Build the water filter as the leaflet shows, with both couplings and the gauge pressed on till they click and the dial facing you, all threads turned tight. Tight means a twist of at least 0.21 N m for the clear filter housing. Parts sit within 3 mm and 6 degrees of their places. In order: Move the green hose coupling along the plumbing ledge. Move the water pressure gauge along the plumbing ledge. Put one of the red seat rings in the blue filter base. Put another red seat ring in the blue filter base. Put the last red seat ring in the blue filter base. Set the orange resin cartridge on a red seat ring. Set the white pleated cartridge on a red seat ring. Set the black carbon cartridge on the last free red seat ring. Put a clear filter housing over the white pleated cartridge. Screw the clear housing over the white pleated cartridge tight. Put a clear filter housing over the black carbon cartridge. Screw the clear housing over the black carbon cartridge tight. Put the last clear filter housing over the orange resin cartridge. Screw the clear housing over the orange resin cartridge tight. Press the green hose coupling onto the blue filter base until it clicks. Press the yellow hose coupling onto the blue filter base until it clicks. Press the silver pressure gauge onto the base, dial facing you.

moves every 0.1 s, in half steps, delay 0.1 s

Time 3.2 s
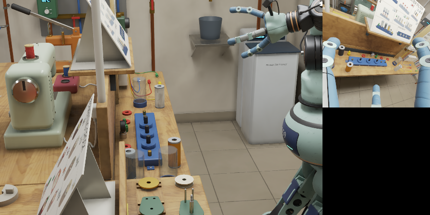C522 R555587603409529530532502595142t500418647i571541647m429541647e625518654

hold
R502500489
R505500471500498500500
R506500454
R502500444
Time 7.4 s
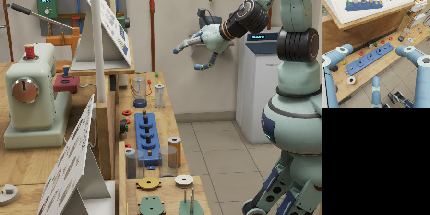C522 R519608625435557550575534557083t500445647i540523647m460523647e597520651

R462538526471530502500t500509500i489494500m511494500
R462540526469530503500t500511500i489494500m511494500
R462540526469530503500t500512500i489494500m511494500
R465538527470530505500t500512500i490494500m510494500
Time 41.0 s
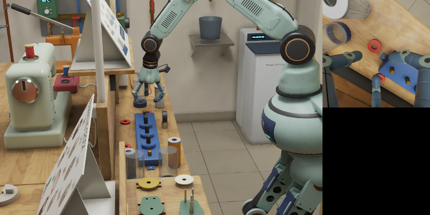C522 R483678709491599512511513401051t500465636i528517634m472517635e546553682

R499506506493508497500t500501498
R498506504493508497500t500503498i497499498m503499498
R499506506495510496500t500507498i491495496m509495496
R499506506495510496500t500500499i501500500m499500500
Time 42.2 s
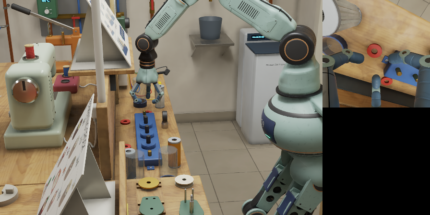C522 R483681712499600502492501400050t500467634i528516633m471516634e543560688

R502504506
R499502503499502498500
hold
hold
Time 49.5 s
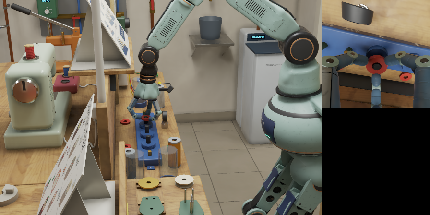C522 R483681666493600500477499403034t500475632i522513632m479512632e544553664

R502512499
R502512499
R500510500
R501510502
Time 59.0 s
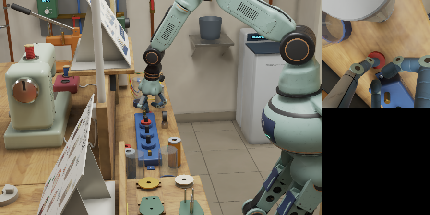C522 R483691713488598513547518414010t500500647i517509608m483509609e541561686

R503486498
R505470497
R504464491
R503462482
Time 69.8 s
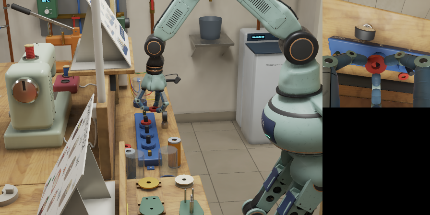C522 R489673663496600500471499404034t500473632i521512632m479512632e550546663

R476504399499512503500
R479512419498508501500
R484518444498506501500
R491514470
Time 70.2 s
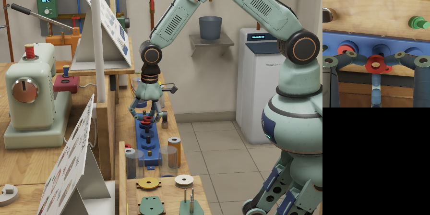C522 R485676645495600501465499406034t500473632i521512632m479512632e547550654

hold
hold
R501500502498500501500
hold
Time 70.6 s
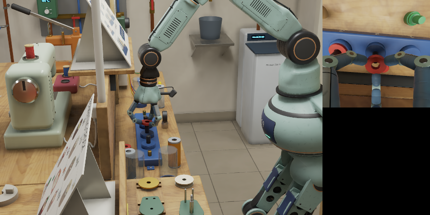C522 R485676644494600500464498407034t500473632i521512632m479512632e547550654

hold
hold
R501504502
R501508502502500499500
R501510502
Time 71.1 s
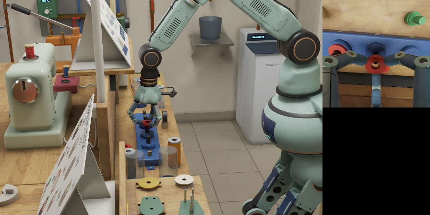C522 R485677645494600500464498407034t500473632i521512632m479512632e546550654

R500512500
R500512500
R500510500
R500512500
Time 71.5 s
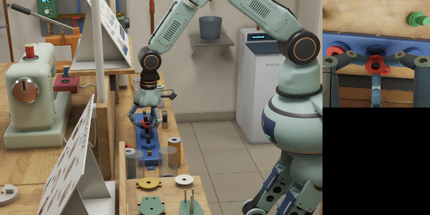C522 R485680645494600500464498407034t500473632i521512632m479512632e545552653

R500512500
R500512500
R502512499
R502510499
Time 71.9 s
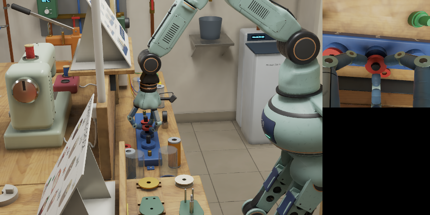C522 R484682645495600500464498407034t500473632i521512632m479512632e544554653

R501510502
R501512502
R502510499
R502506499
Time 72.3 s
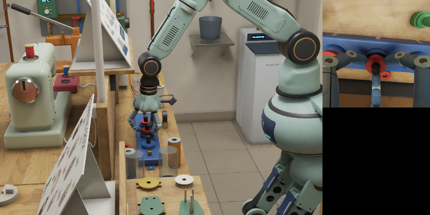C522 R484684645494600500464498407034t500473632i521512632m479512632e543555653

hold
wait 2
Rt500501499i498499499m503500499
Rt500499500i499500500m501500500
Rt500498500i502501500m498501500
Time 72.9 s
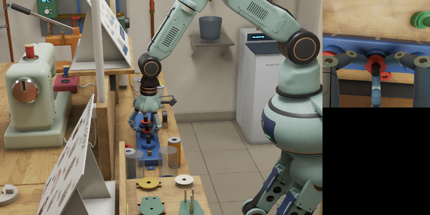C522 R485684645495600500464498407036t500473632i521513633m478513633e543555653

Rt500496500i504502500m496502500
Rt500493502i507504501m493504501
Rt500495501
Rt500498501i504502501m496502501
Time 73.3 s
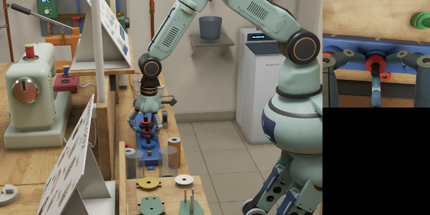C522 R485684645495600500464498407048t500467634i527516633m473516634e543555653

Rm499501500
hold
hold
R500480500501500502500
R502460496
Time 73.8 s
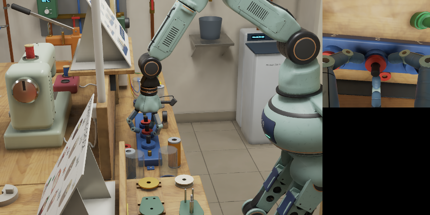C522 R485683645494600501464499407050t500467634i528516634m472517634e543554653

R515450483
R527450471
R529458467
R528472473499500498500
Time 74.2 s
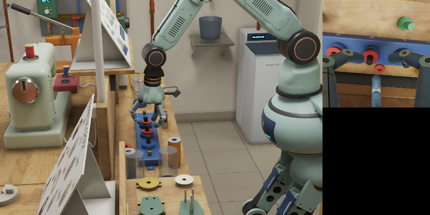C522 R490672639493600501464499407050t500467634i528516634m472517634e551546651

R516488485
R504496495
hold
hold
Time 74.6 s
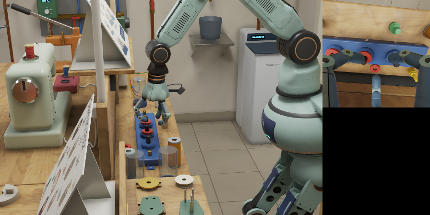C522 R491671638494600501464498407050t500467634i528516634m472517634e552545651

hold
Rt500506504i498499505m504497503
Rt500526509i494499514m504497514
Rt500544506i488497519m508494520
Rt500555494i490498516m511493517
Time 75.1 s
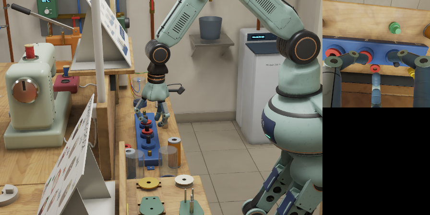C522 R491671638494600501464498407032t500490643i526517647m473515647e552545651

Rt500541489i488496508
Ri492497502
Rt500505497i495498500m504498500
Rt500498501i495496497m504498496
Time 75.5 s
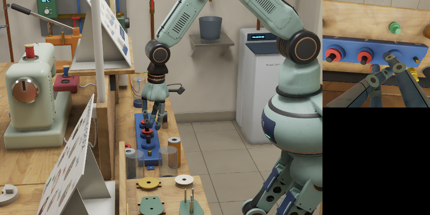C522 R491671638494600501464498407031t500530633i515514655m483509656e552545651

Rt500487508i494494486m506497485
Rt500479511i497494467m504498467
Rt500477511i505500459m496503459
Rt500484507i509504467m492505468
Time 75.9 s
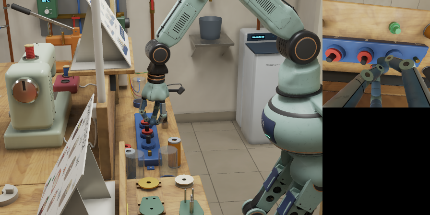C522 R491671638494600501464498407014t500518639i513505629m487505628e552545651

Rt500487506
Rt500491503i503502496m497503497
Ri501501498m499501498
R499500498500498500500
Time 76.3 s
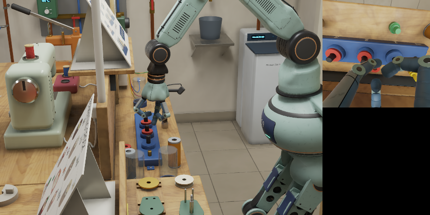C522 R491671638494600501464498407010t500501647i516510610m484509610e552545651

R492500498505484504500
R483500499509468506500
R476498496513456509500
R475498494514452510500
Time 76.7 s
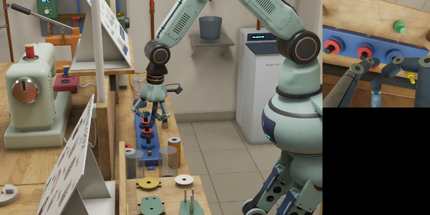C522 R487671637488599505489504401009t500500647i516510608m484509608e552545649

R475500494515448509500
R475502494515446509500
R475504494517446508500
R478506495517448508500
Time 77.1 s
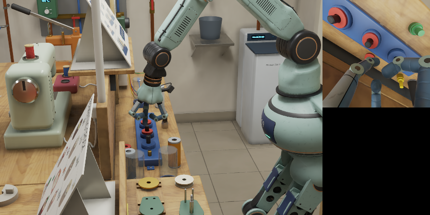C522 R482671636480598509524514404009t500500647i516510608m484509608e551546647

R478506495517448508500
R478506495518448505500
R478510495519448504500
R479512497519448504500
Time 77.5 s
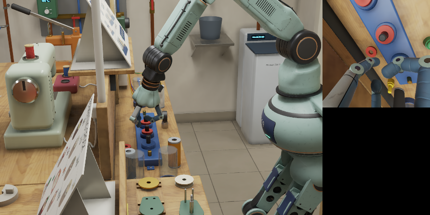C522 R477673635472595513558527423009t500500647i516510608m484509608e550548645

R479512497518448505500
R480512498517450504500
R480514498518450503500
R480516498520448502500
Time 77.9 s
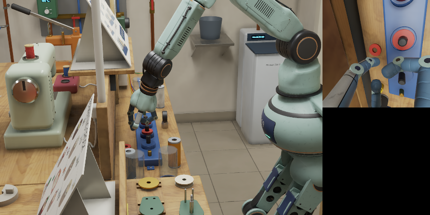C522 R472676635464592513583538460009t500500647i516510608m484509608e547551644

R479518497520448502500
R478518500518452503500
R481520500515458502500
R486518500513470501500
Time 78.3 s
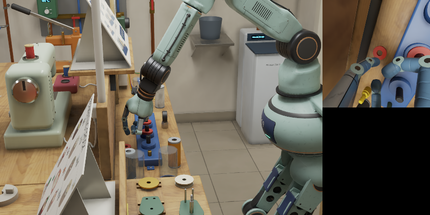C522 R468680635459591511591542492009t500500647i516510608m484509608e545555644

R491512501507482500500
hold
R500498500
hold
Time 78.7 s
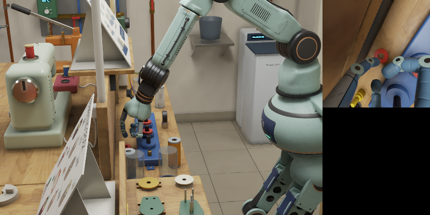C522 R467681635458590511591542501009t500500647i516510608m484509608e544556644

hold
hold
R498514501500502496500
R494528502502502492500
R492536503501500487500
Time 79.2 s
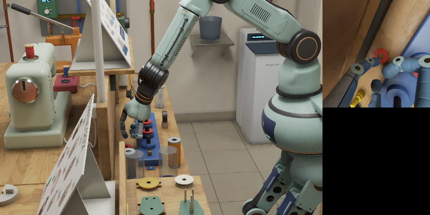C522 R466685635462592512592538500009t500500647i516510608m484509608e542559644

R492536503500500486500
R494532502501500487500
R497524499501500490500
R499512498
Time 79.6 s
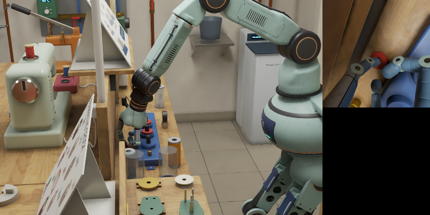C522 R466691635471595512596530500009t500500647i516510608m484509608e538565643

hold
R500500500500500500500
hold
R500500504
R497500521
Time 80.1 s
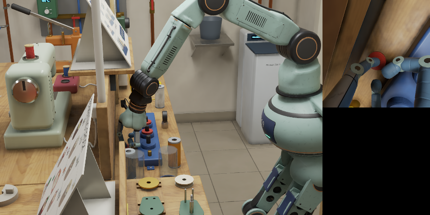C522 R465691636471595512596530501009t500500647i516510608m484509608e537566643

R496500538
R496500545500498500500
R496498545502498499500
R496500545503498498500
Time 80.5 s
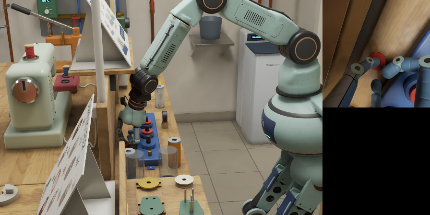C522 R464691645471595513596529502009t500500647i516510608m484509608e537565648

R496500545505498497500
R496500545503500498500
R497500547502504499500
R498500546501508502500
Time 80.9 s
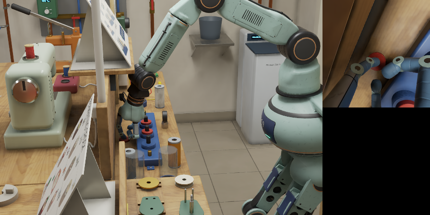C522 R464691655472595515596528501009t500500647i516510608m484509608e536565653

R498500546502512503500
R497500544502518503500
R497500544501520502500
R496500545501516502500
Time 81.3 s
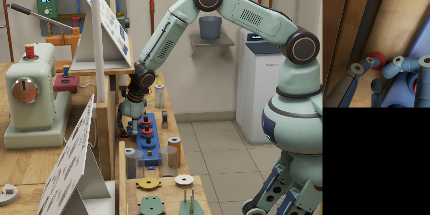C522 R463691664472594518595530491009t500500647i516510608m484509608e535565657

R497500547501510502500
R498500546501506502500
R498500546
R498500546
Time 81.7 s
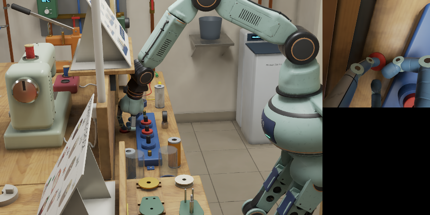C522 R462691675473594520594531486009t500500647i516510608m484509608e535566662

R497500544500498500500
R496500545
R497500547502498499500
R498500546502500499500
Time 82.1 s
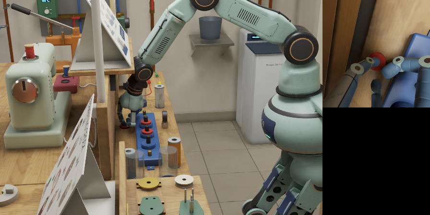C522 R462691684473594520594530487009t500500647i516510608m484509608e535566667

R498500546500504500500
R496500545499512503500
R497500544498518504500
R498500542496526505500
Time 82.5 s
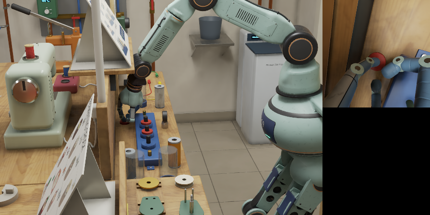C522 R461691694473594521593531479009t500500647i516510608m484509608e535567672

R499500539493532507500
R501500535492534510500
R501500532492534510500
R504500528493534507500
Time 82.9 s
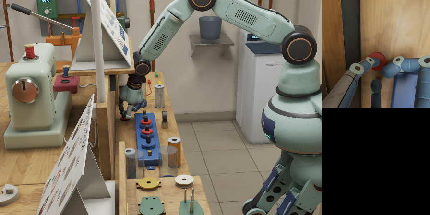C522 R461691702473594523581535453009t500500647i516510608m484509608e535568676

R507500529490534506500
R512500530489536505500
R519498530490534504500
R527498528489532502500
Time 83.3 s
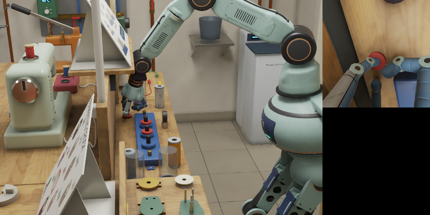C522 R464691708475594523567533433009t500500647i516510608m484509608e535568680

R534498524488530500500
R538500519488526496500
R543500515489522493500
R544500510490516495500
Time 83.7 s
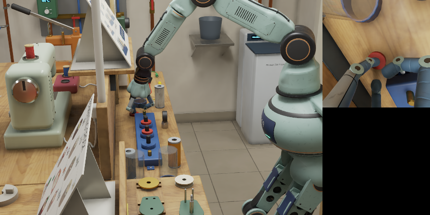C522 R473691712482597518551525418009t500500647i516510608m484509608e538565683

R545500507492512495500
R545500504495510496500
R542500502495506496500
R526500500
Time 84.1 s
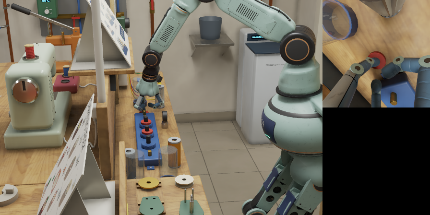C522 R482691713485598515546521414009t500500647i516510608m484509608e541561685

hold
R500500500
hold
R500498500
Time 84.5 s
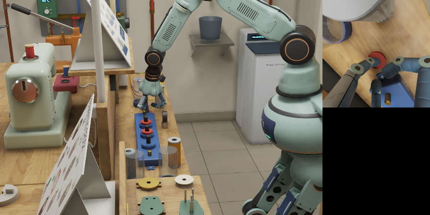C522 R483691713486598515546520414009t500500647i516510608m484509608e541561685

R502484499
R502470499
R502460492
R503458482
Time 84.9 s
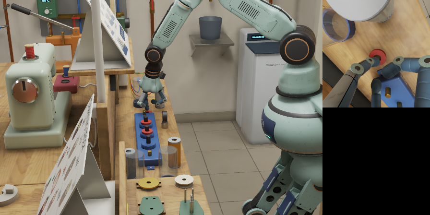C522 R483686712486598515546520414009t500500647i516510608m484509608e543557684

R502450473
R502446470
R501450476
R501464483
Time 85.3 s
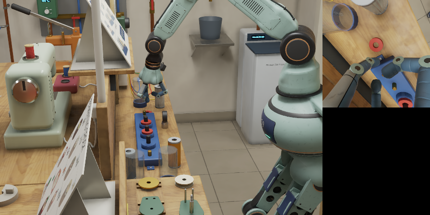C522 R484675707485598515547520414009t500500647i516510608m484509608e548549680

R500482493
hold
R500500500
hold
hold
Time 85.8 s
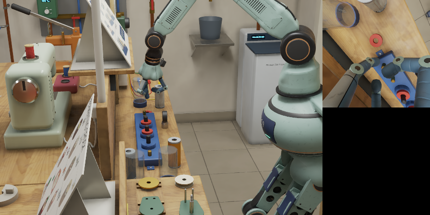C522 R484672706486598515547520414009t500500647i516510608m484509608e550548679

Rt500488504i503502511m497502511
Rt500464508i518510531m482510531
Rt500442506i540523538m460523538
Rt500437498i549528526m451528526
Ri535520509m465521509
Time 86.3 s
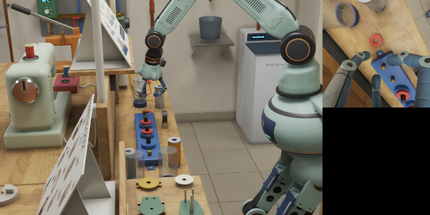C522 R484672706486598515547520414078t500455655i542524645m458524644e550548679

hold
Rt500488495i508504498m492505498
hold
Rt500500497i496498499m504497499
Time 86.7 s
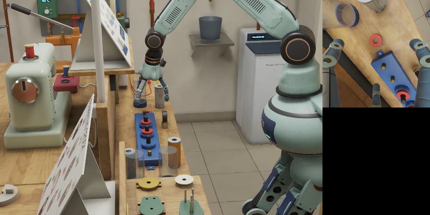C522 R484672706486598515547520414142t500420647i570540647m430541647e550548679

R501502502500504500500t500513499i490494500m510494500
R502504503497506499500t500514500i490494500m510494500
R500506504497508499500t500511500i490494500m510494500
R500506504497508499500t500506500i490495500m510494500
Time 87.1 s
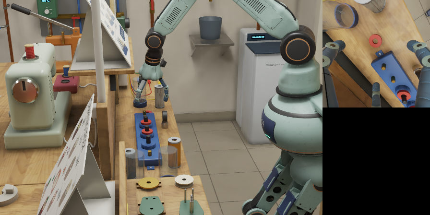C522 R484673706486598514544519412121t500432647i560534647m440535647e549549679

R500506504496508498500t500504500i490494500m510494500
R500504504496510498500t500504500i490494500m510494500
R500504504499510498500t500506500i490494500m510494500
R500506504499510498500t500508500i490494500m510494500
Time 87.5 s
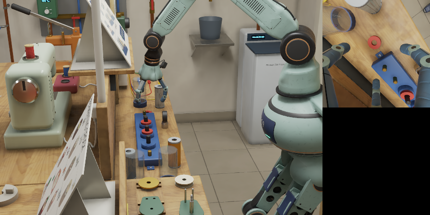C522 R484674707489599513538516409099t500438647i548528647m452528647e548550680

R500506504496510498500t500509500i490494497m510494497
R499506506496510498500t500509500i490494493m510494493
R499506506496510498500t500508500i490494489m510494489
R499506503497512499500t500508500i495497494m505497494
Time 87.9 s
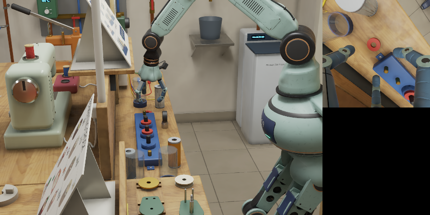C522 R484676708492599511530513406068t500450647i533519640m467519640e547552682

R499506503497512499500t500512493i496498494m504498494
R499506503496510498500t500512490
R500506504496510498500t500511488i498499497m502499497
R499506506496510498500t500506498i496498497m504498497
